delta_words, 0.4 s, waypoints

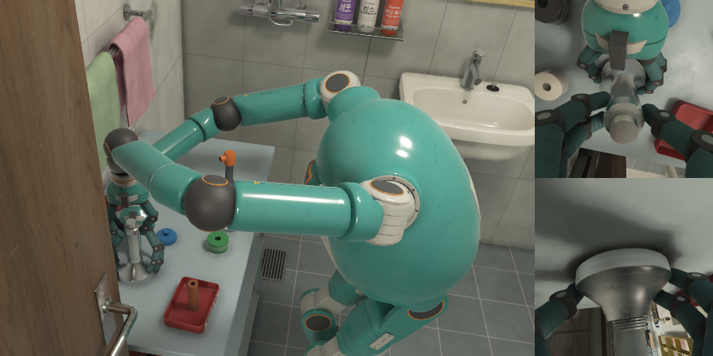R -260 985 915, 5 70 -71, 100 -8 -2, 73, tips 0 -47 145, 12 48 146, -12 36 146. L -257 863 916, 0 100 0, 100 0 6, 29, tips 0 25 145, 12 -21 146, -12 -21 147. Base. Camera 1766, 4 60 80, 100 -6 0

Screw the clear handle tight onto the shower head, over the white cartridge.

R left 1 down 3 tipaway 0 close 15t500537492i500470496m500470492 L down 1 near 1 cw 45 open 2t500502500i500498500m500498500 B500500500
